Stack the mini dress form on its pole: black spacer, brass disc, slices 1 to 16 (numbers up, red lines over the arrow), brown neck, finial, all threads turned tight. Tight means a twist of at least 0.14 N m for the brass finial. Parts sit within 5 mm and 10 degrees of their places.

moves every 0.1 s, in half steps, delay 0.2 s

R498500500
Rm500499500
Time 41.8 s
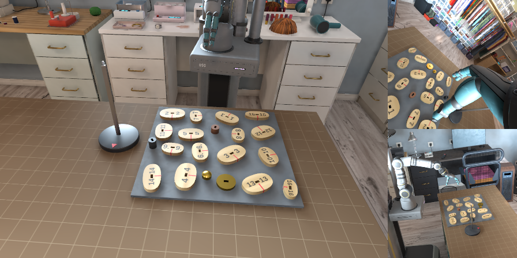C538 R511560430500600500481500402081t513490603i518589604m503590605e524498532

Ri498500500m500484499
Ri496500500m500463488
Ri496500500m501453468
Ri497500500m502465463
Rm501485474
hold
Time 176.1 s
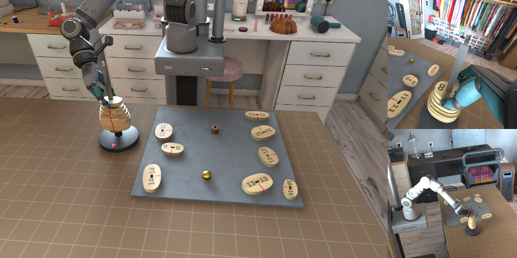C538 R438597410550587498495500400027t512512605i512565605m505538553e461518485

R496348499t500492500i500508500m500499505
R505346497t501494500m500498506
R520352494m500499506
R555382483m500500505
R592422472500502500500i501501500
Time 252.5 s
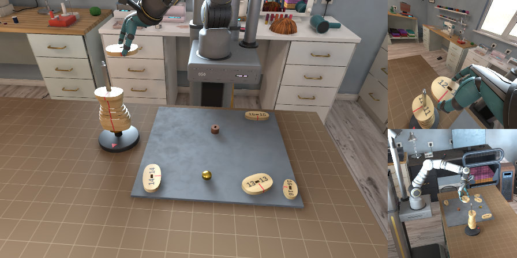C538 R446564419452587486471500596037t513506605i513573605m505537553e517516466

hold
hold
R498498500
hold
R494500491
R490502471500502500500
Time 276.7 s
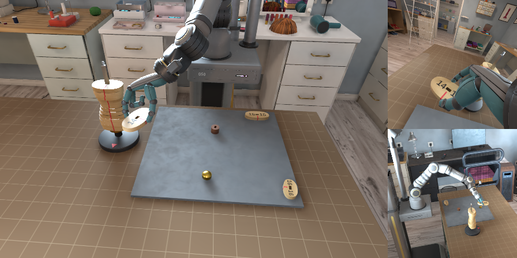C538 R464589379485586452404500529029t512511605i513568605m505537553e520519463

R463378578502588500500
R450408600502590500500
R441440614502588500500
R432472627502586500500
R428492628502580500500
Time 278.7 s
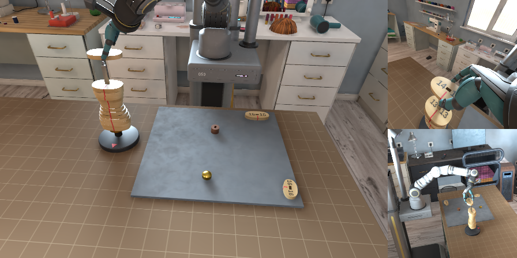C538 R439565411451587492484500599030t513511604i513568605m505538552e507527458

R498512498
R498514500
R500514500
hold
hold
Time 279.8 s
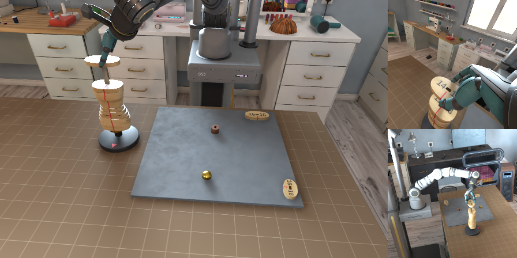C538 R439569410450587492484500599030t513511604i513568605m505538552e507529457

R500518500
R500520500
R500524500
R500532500
R500544500
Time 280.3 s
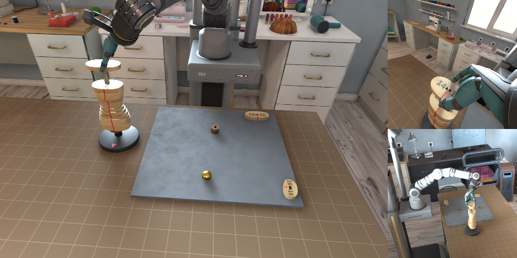C538 R439572410450587492484500599030t513511604i513568605m505538552e507530456

R500556500
R500550500
R500536500
R500524500
R498518500
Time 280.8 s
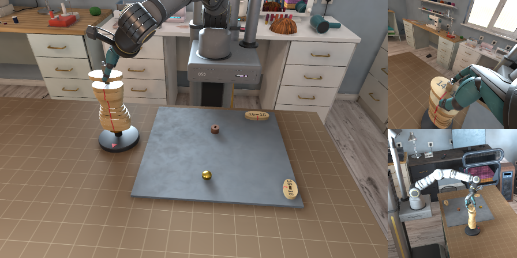C538 R439581410450587492484500599030t513511604i513568605m505538552e508531455

hold
hold
R500502502
hold
hold
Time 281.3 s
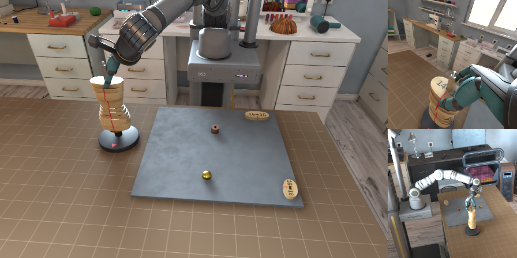C538 R439584410450587492484500599030t513511604i513568605m505538552e508532455

hold
R500498500t501513499i501487499
R500494500t500504500i500496500
R504478501500498500500t500499500i500501500
R514462501500492500500t500499500i500501500e508470518
R551462503500474498500t500498500i500501500
R591474505500456498500t500498500i500502500
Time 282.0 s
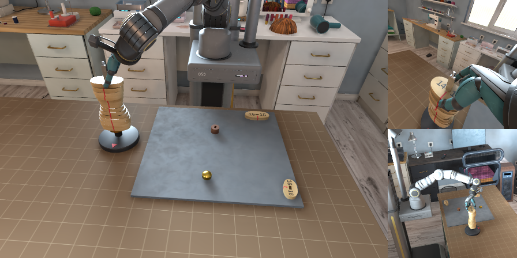C538 R439583410451587492484500599032t513509605i513570605m505538552e508531456

R625494506501438496500t500494500i500506500m500499504
R643508508501428496500t500495500i500505500m500498506
R649522509503424497500m500498506
R649534509505424497500m500500505
R649542509504424499500m500501504
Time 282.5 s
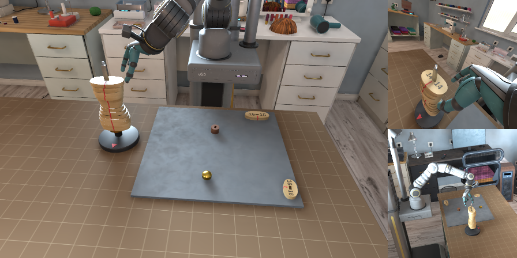C538 R457579410457587477453500588039t513504605i513575605m505536557e522513470

R645546508504424499500
R645546508505424497500
R645546508505424497500m500500501
R643546508505424497500
R644546506503422497500
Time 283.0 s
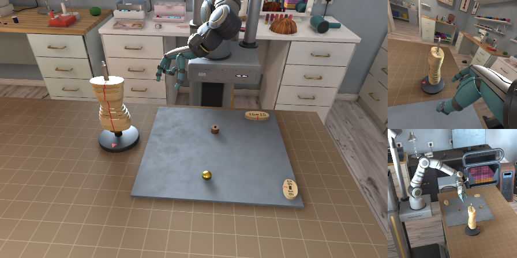C538 R486587411473588461417499555041t513503605i513575605m505537562e528505484

R644546504503422497500
R644546504503422497500
R644546504504424499500
R644546504504424499500
R642546504504424499500
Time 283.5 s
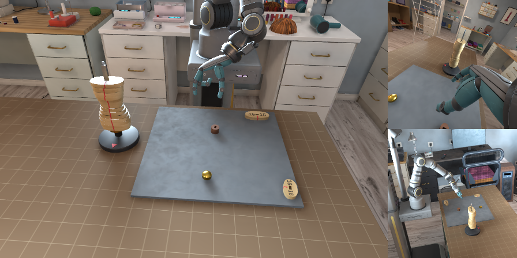C538 R514596412496589455400499507041t513503605i513575605m505537562e530503491

R642546504504424499500
R642546504504422499500
R645546502502422500500
R645546502502422500500
R645544502502424500500
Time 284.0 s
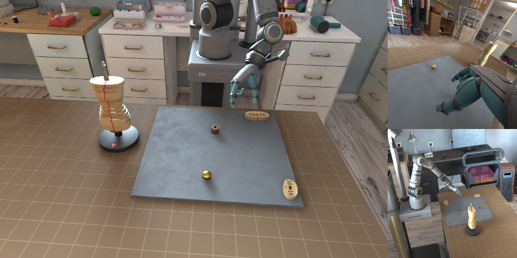C538 R542604413517590461409499459041t513503605i513575605m505537562e536504490

R639544501504426501500e529524467
R633542500503428503500e507526448
R633542500502428500500e495530436
R637540498502428500500e500536433
R642540497502426500500e509542437
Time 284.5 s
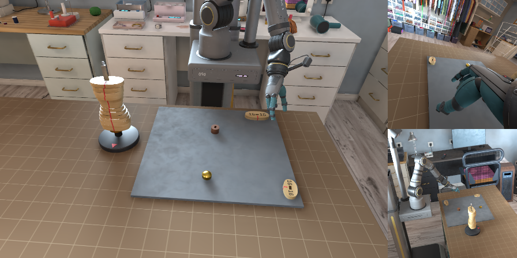C538 R569613414531592475439499421041t513503605i513575605m505537562e541509483

R644542498502426500500e510550433
R629538497502432500500e506554434
R609532497500442498500e499550438
R575520495500460498500e495538454
R542510495
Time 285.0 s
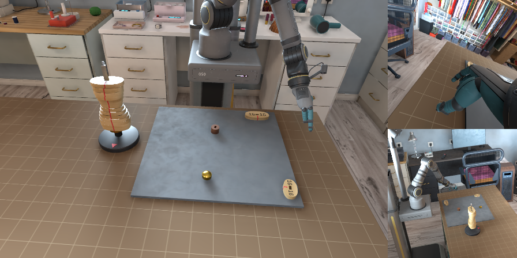C538 R594621415537592491478500403041t513503605i513575605m505537562e542516473

hold
hold
hold
hold
hold
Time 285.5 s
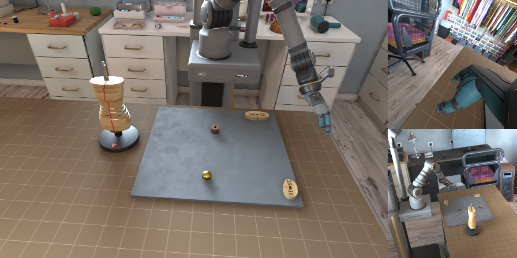C538 R603624415539592498495500400041t513503605i513575605m505537562e542520468

hold
hold
R497498497
hold
R498498498500498500500
R498498500
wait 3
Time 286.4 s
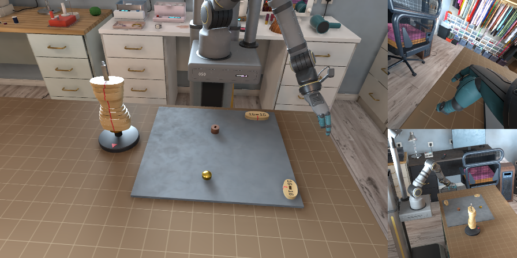C538 R603623414539592499496500400041t513503605i513575605m505537562e542520468

B498496500
B493486500
B487473500
B480461500
B475452500
B472445500
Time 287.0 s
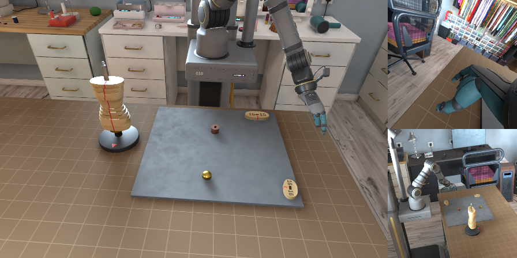C538 R597624418539592499496500400041t513503605i513575605m505537562e533520473

B470441500
B470440499
B471444499
B475450500
R500500498 B479459500
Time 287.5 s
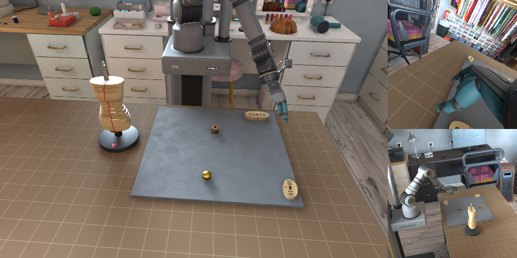C538 R569623434539592498496500400041t513503605i513575605m505537562e505520489

B485471500
B492484500
hold
hold
hold
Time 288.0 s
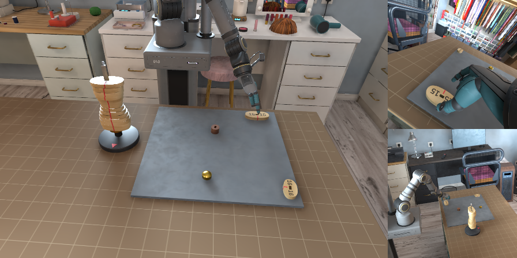C538 R554623443539592498496500400041t513503605i513575605m505537562e493520496

hold
R498502500
R504520501t500504500i500496500e499518484
R510538502e497536467
R510550502t500501500i501500500e493548456
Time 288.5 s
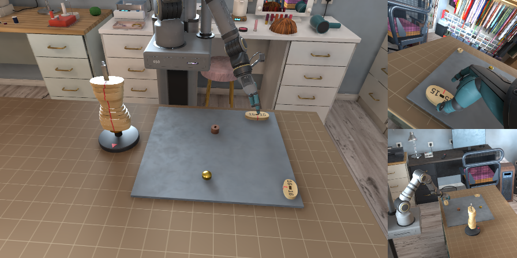C538 R555624442539592499496500400040t513503605i513575605m505537562e493521495

R508550502t500505500i500495500m500500499e489548455
R502536500t500501500i500499500m500500501e489536467
R500520500t500503500i500496500m499500500
Rt500499500i500501500m500500501
hold
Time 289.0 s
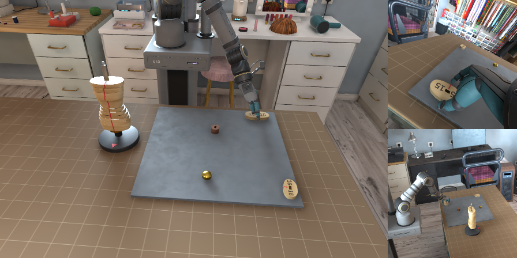C538 R556632443539592499496500400033t513508605i513570606m505537562e492528488

Rt500499500
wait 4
R498498502
hold
hold
hold
R500502500t500502500i500498500
Rt500508500i500492500e493508492
Rt500501500i500498500
R498502500t500506500i500495500m500500499
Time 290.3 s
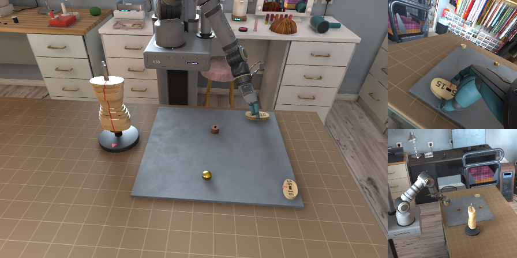C538 R556632443539592499496500400032t513508605i513570606m505537563e491529488

Rt501512498i501489498m500500497
R498496500t501518497i502483497
R498478500m500500497e489488504
R498456500t501517497i502483497m500500497
R498420500
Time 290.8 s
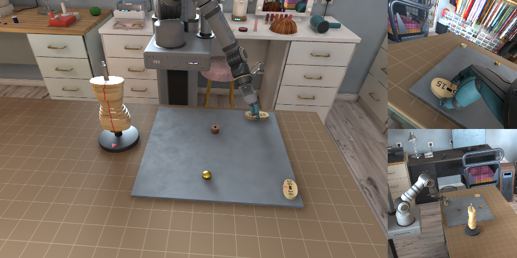C538 R556633443539592499496500400023t513514604i513564605m505537560e490529487

R498390500m500500497
R498364500
R498350500
R500342502i501484496m500500498
R500340502
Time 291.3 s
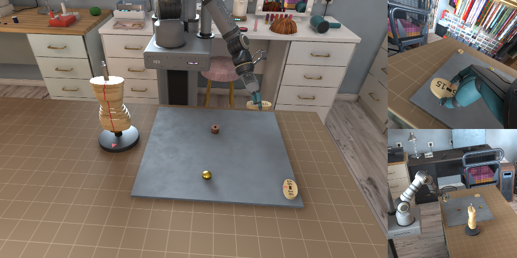C538 R556616443539592498495500400023t513514604i514563606m505537556e486517496

R500340502
R498340502500500500500m500501498
R486342497
R469348491
R438372483
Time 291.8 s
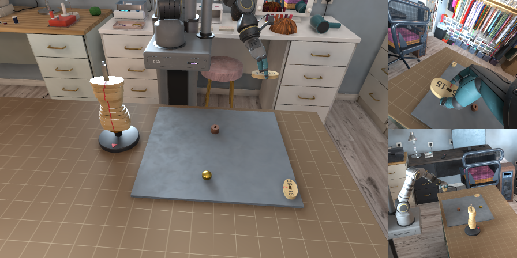C538 R556586443539592498495500400024t513514605i513563605m505537554e479506511

R406398472
R377436464
R360464458
R350486454
R347494451
